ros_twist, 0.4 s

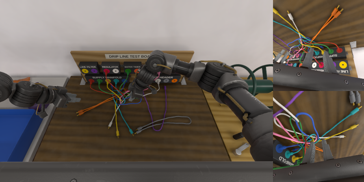R 499 33 136, 0 39 -92, -100 2 0, 21. L 451 317 206, 44 -37 -82, 64 77 0, 28. Base. Head 0 54. Camera 123 1 724, 58 0 -81, 0 -100 0

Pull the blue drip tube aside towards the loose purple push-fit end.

right_twist: {linear: {x: 0.008, y: 0.043, z: -0.051}, angular: {x: -0.03, y: 0.01, z: 0.09}}
right_gripper: {position: 0.021}
left_twist: {linear: {x: 0.000, y: 0.000, z: 0.000}, angular: {x: 0.00, y: 0.00, z: 0.00}}
left_gripper: {position: 0.028}
cmd_vel: {linear: {x: 0.000, y: 0.000}, angular: {z: 0.000}}
head: {pan: 0.00, tilt: 0.00}
